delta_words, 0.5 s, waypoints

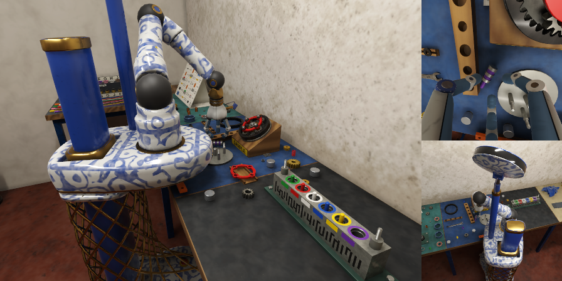R 16 442 1053, 2 99 14, -8 15 -99, 44, tips 0 -30 147, 26 15 147, -26 15 147. Base. Camera 509, -2 41 91, 100 4 0

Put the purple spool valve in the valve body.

R left 2 down 49 away 5 ccw 1 open 1t500499500i500500500m500500500
